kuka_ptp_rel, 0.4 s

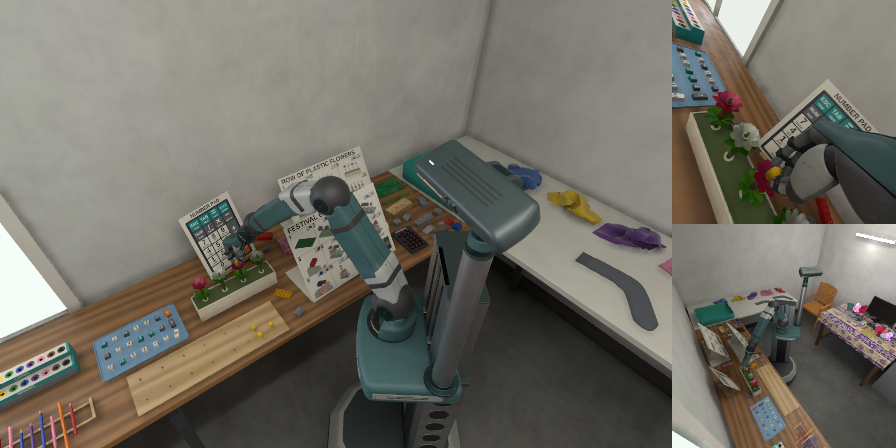R joints 28 27 106 10 0, 584 -264 169, 0 0 -100, 88 -47 0, 6, tips 14 36 123, 25 61 126, 5 53 123. Torso joints 625. Base. Camera 151 690 1192, 6 -75 -66, -100 -6 -3

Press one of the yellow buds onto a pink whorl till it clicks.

GRIP(12.6)
SET_thumb({thumb_x -0.1, thumb_y -2.5, thumb_z -0.1})
SET_index({index_x 0.3, index_y 1.9, index_z -0.1})
SET_middle({middle_x 0.0, middle_y 2.5, middle_z 0.0})
